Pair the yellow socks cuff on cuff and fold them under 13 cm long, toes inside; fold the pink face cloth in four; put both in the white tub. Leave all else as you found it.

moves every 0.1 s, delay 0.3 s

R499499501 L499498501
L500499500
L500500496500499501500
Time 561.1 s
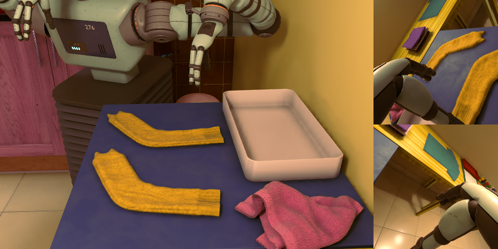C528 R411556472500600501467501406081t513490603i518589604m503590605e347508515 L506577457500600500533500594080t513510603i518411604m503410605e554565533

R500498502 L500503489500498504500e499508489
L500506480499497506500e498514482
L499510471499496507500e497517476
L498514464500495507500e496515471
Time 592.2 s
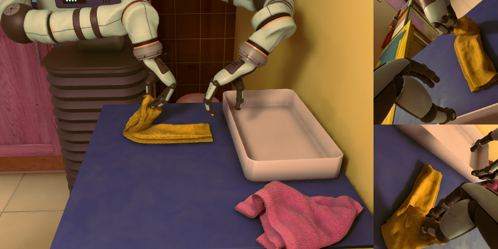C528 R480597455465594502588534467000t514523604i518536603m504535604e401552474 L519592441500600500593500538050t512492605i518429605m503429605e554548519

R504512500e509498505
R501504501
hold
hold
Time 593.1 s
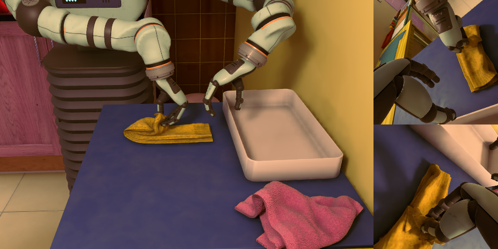C528 R485607454465594501588534468000t514524604i518537604m504535604e409549478 L519592441500600500593500538050t512492605i518429605m503429605e554548519

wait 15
Rt504539480i496477484 Lt500498500i500502500m500501500
Rt503534485i497483490m501495496 Lt500495500i500505500m500505500
Rt500517495i500503500m500508500
Rt499501500i500516501m500515501 Lt500497500i500502500m500501500
Rt499497501i500519502m500518502 Lt501486498i500509499m500504500
Rt499493501i499517500m501517501 Lt500498500i500502500m500501500
Ri500509500m500509501 Lt500501500i500499500
Rt500498500i500502500m500503500
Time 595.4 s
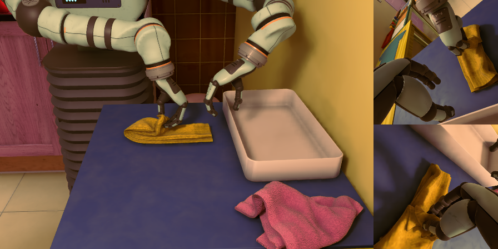C528 R485607454465594501588534468006t514528603i518546605m503546604e409549478 L519592441500600500593500538041t513488605i518434605m503433605e554548519

Rm500499500
hold
Ri500499500 Lt500501500
R503497501498499495500
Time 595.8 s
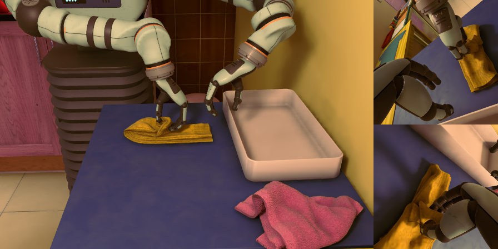C528 R485607454465594501588534468024t513522604i518558605m503558606e409549478 L519592441500600500593500538038t513486604i518435605m503434605e554548519

R510495500496499489500e493497494
R514493499494498482500e486492488
R516490498492497476500e480489485
R509478499494498482500e484477484
R498465500498500492500e488469486 L499499502
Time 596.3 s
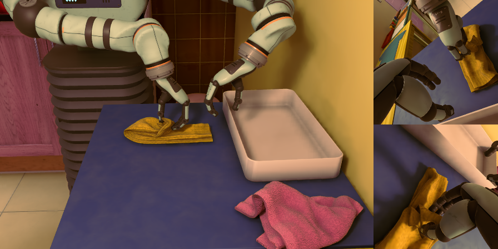C528 R488607454472596498591526468023t513522605i518557606m504557605e407549476 L519592441500600500593500538039t513487604i518434605m503434605e554548519

R479468499501506497500e476475484 L499499503
R459478497502511498500
R448485497502512498500 L497499503
R446487496502512499500e451498489 L496499503
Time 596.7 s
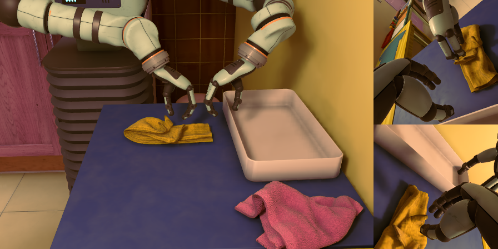C528 R493598452496599489595500469022t513522605i518557606m504557605e400539469 L519592441500600500593500538040t513487604i518434605m503434605e554548519

R446489496502512500500 L496502505
R446491497502513500500 L495504507
R446493498502513499500 L494504508500503501500
R446494498502512499500 L493504508499507502500
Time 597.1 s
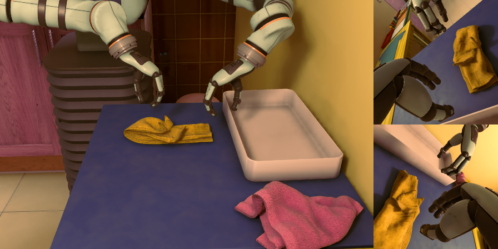C528 R473591450498600492588498453022t513522605i518557606m504557605e379534462 L518592442500600500593500538040t513487604i518434605m503434605e554548520

R445496499502512500500 L493506509499509503500
R444498499502512500500 L492506509500510503500
R444498499502512500500 L491507510500511503500
R445498499502512500500 L490508511499510503500
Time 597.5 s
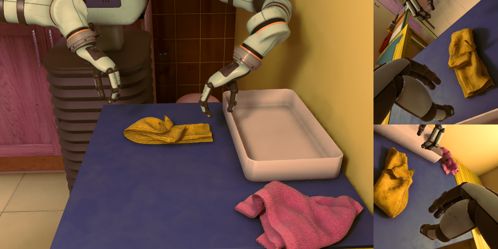C528 R450587449499600495578498437022t513522605i518557606m504557605e358533462 L516595445498600499594502533040t513487604i518434605m503434605e554550521

R446498499501512500500 L491508511499510503500
R448498499501512500500e461491521 L491508511499510503500
R459499499502510500500 L492506509500507503500
R472499499501507500500 L495503506500505502500
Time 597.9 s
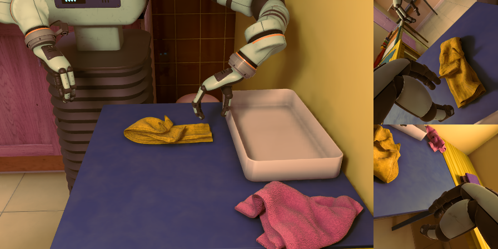C528 R426587448500600498565499424022t513522605i518557606m504557605e337531467 L512599449493600499598507518040t513487604i518434605m503434605e553554521

R485498500 L498501503
hold
R499499501 L499499501
hold
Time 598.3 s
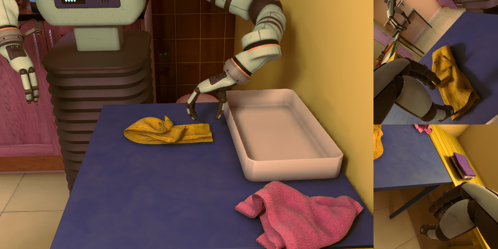C528 R408587447500600499554499416022t513522605i518557606m504557605e323528475 L509602452489599499599511506040t513487604i518434605m503434605e552557522

hold
hold
L500506500
L500515499
L500518499
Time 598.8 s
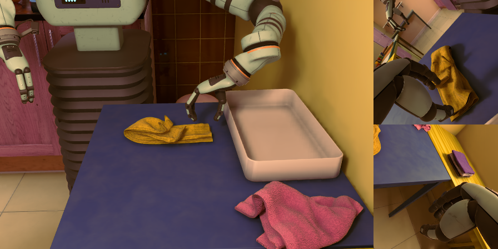C528 R407587447500600499553500415022t513522605i518557606m504557605e322527476 L509602452489599499599511506040t513487604i518434605m503434605e552557522

L500517500
L500515501
L499513501
L499506501
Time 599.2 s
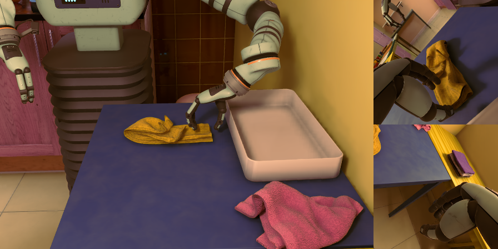C528 R407587447500600499553500415022t513522605i518557606m504557605e322527476 L509609451489599499599511506040t513487604i518434605m503434605e550560521

hold
hold
L500501501
Lt500497500i500503500m500502500
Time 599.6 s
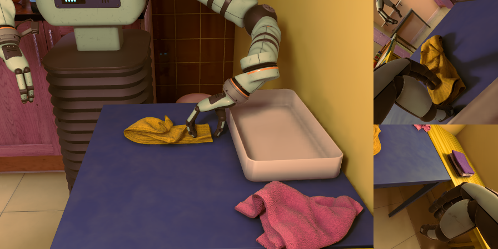C528 R407586447500600499553500415022t513522605i518557606m504557605e322527476 L509613451489599499599511506040t512487604i518434605m503434605e549563521

Lt500495500i500505500m500505500
L500500501
Li500505500m500504500
L499499501t500496500i500505500m500504500
Lt500496500i500505500m500504500
Lt500496500i500505500m500504500
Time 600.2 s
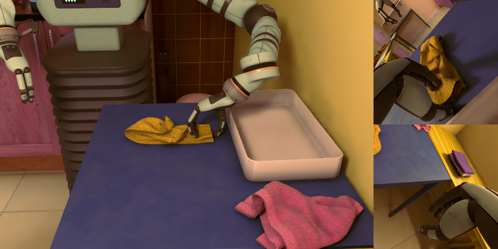C528 R407587447500600499553500415022t513522605i518557606m504557605e322528476 L509613451490599499599510506034t512485604i518438605m503438605e549563521

Lt500496500i500505500m500504500
Lt500495500i500505500m500504500
L499500501t500495500i500505500m500504500
Lt500495500i500506500m500505500
